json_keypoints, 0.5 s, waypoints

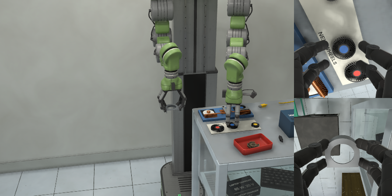R 492 -197 73, 0 0 -100, -7 100 0, 39, tips 19 -28 146, 18 26 146, -18 32 146, -18 -34 146. L 584 56 42, 0 0 -100, 95 -30 0, 47, tips 19 32 146, 18 -31 147, -18 -31 146, -18 31 147. Base. Camera 1938 -342 836, -90 2 -44, 5 100 -5
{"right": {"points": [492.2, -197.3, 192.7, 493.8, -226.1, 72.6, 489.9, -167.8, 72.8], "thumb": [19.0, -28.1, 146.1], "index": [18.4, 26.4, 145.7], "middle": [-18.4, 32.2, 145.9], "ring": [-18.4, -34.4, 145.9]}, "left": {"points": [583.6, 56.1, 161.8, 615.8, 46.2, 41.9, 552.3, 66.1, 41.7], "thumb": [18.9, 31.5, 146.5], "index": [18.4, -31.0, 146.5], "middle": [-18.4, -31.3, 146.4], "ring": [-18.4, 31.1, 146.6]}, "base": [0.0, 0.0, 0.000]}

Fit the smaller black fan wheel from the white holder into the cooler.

{"right": {"points": [492.4, -197.3, 192.6, 493.5, -218.7, 72.6, 490.6, -175.1, 72.7], "thumb": [18.0, -5.0, 138.7], "index": [22.4, -6.6, 131.7], "middle": [-14.4, -5.8, 129.9], "ring": [-14.4, 3.6, 130.9]}, "left": {"points": [584.3, 55.1, 138.3, 616.6, 45.4, 18.3, 552.6, 65.4, 18.2], "thumb": [18.9, 32.3, 146.4], "middle": [-18.4, -31.7, 146.3], "ring": [-18.4, 31.2, 146.6]}}
